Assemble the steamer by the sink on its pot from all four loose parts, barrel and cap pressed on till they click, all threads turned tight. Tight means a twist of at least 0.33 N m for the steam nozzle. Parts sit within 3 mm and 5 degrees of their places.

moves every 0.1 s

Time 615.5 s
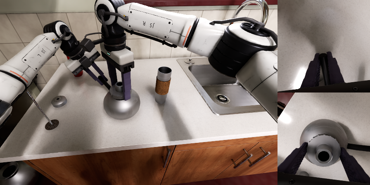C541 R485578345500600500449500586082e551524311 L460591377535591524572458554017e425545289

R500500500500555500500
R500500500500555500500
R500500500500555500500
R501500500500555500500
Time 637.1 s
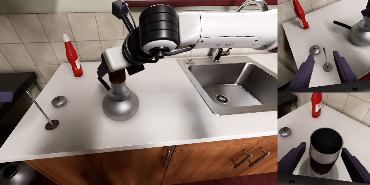C541 R480556349455564563581500558092e585515307 L415552312523564573595500470049e369523195

R503496496 L502505505
R507490491 L505511512
R513482483 L507518521
R518475476 L509523527e494562548
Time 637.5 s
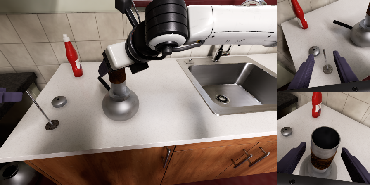C541 R483552345455564563581500558092e588513305 L417557317523564573595500470049e366534205

R524468474500503500500e518480485 L508521524e501548540
R529464476501506500500e518477482 L507514518500500500500e503528526
R537466489501509500500e523484482 L504509509
R545473506501511500500e527494482 L501504505500500500460
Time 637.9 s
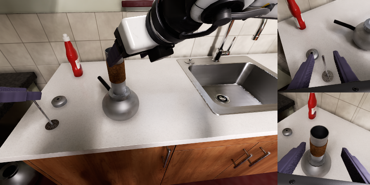C541 R496537336460562567586500551092e597505298 L420563325523564573595500470049e367549217

R551483519501512500500e529503483 L501502502500500500460
R552494525502512500500e530509483 L501501500500500500460
R551502528502512500500 L500500500500500500463
R551507529502512500500
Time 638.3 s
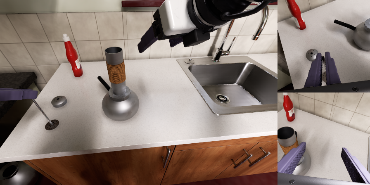C541 R518533346472560575593500536092e610509290 L420564325524564573595500470009e367549218

R550511530501512501500
R548513529502512501500
R545514527502512500500
R540513525502511500500e513510489
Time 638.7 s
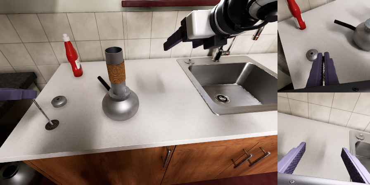C541 R539539358485558580598500519092e619517285 L420564326524564573595500470005e367549218

R530509519501508500500
R519504511501505500500
R509502505
hold
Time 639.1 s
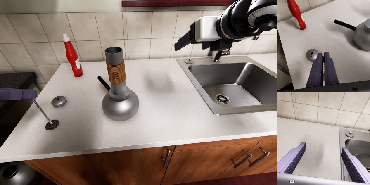C541 R548541364491557581599500511092e622520282 L420564326524564573595500470005e367549218

hold
hold
L500492500
L501481500
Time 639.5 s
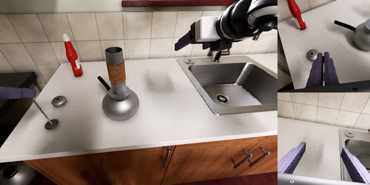C541 R549542364491557581599500510092e622520282 L420562325524564573595499470005e367549218

L505466501501500500500
L510454503502500500500
L517449505502500499500
L522449506503500499500
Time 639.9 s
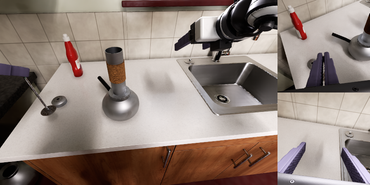C541 R548542364492557581599500510092e622519282 L426542327524563574595499470005e370550233

L526450507
L529451508503499499500
L533453509503499499500
L534455509503500499500
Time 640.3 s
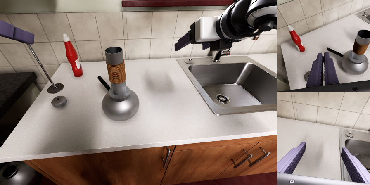C541 R548542364492557582599500510092e622519282 L439521330524560576596500470005e378540255

L536457509503500499500
L538459510503500499500
L540461510503500499500e525461521
L541463510503500499500e526460516
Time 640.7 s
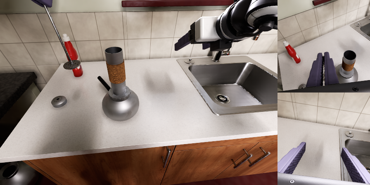C541 R548542364492557581599500510092e622519282 L456504335524558578596500471005e390524269

L543465511503500499500
L546469512503500499500
L547477512503500499500
L545486511503500499500
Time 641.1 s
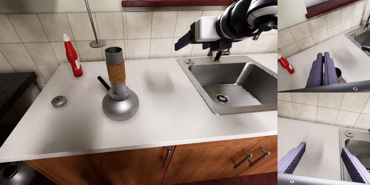C541 R548542364492557582599500510092e622519282 L476492340524555580596500471005e406510276

L532499508503501499500
L517508504502501499500
L505508502
hold
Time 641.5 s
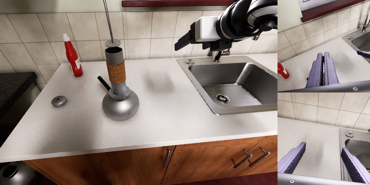C541 R548542364491557581599500510092e622519282 L483494341526553581595499470005e411509279

L500501500
hold
hold
L500503500
L500507500
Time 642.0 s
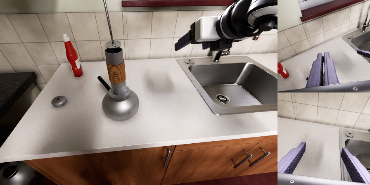C541 R548542364491557581599500510092e622519282 L483495341526553581595499470005e411510279

L500511500
L500514500
L500512500
L500508500
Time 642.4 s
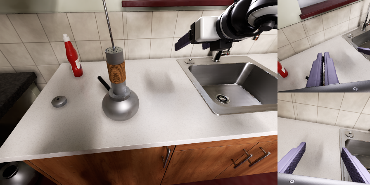C541 R548542364491557581599500510092e622519282 L483500341526553581595499470005e409513280

L500506500
hold
hold
hold
L500509502498499500500
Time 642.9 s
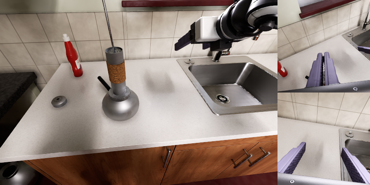C541 R548542364491557581599500510092e622519282 L483501341526553581595499470005e409514280

L501520505496499501500
L503532507495500502500
L503539508494501502500
L502543509493500502500
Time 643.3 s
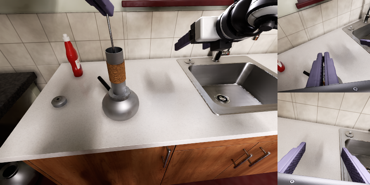C541 R548542364491557581599500510092e622519282 L484514344524559577596499471005e409519281

L502542508494500502500
L502535504
L501525501499500500500
L500515500
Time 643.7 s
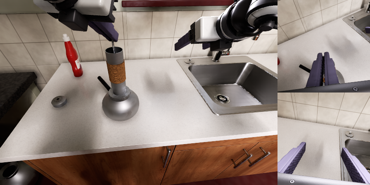C541 R548542364491557581599500510092e622519282 L485529346523564573596499471005e408527282

L500508500
L500503500
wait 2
L500500500500500500540
L500500500500500500540
L500500500500500500540
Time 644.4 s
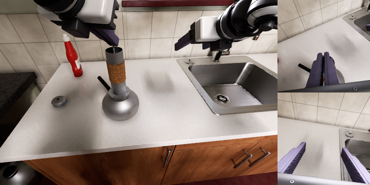C541 R548542364491557581599500510092e622519282 L484531346523564573596499471005e407528282

L500500500500500500540
L500500500500500500540
L500500500500500500528
hold
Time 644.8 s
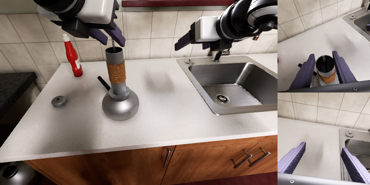C541 R548542364491557581599500510092e622519282 L484531346523564573596499471045e407528282

hold
hold
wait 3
L498495494500500500540
L495489487
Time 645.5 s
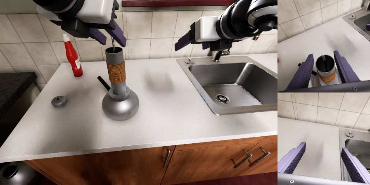C541 R548542364491557581599500510092e622519282 L484531345523564573596499471052e407528282

L485482480500497500500
L473481476500494500500
L461495482501493500500
L452514492501492501500
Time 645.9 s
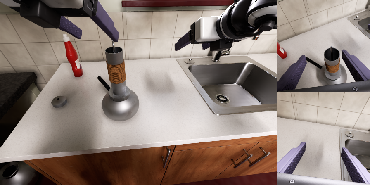C541 R548542364491557582599500510092e622520282 L473525337518563575597499477092e400525277

L450529500500491501500
L454535504500491500500
L457538505500492500500
L459539505500492500500
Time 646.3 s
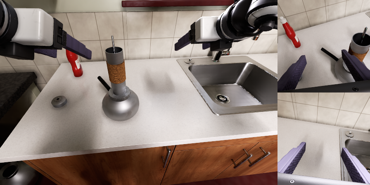C541 R548542364491557581599500511092e622520282 L453539337508563578600500490092e386536266

L460540506500492500500
L461541506501491501500
L462542506501491501500
L463542507501492500500
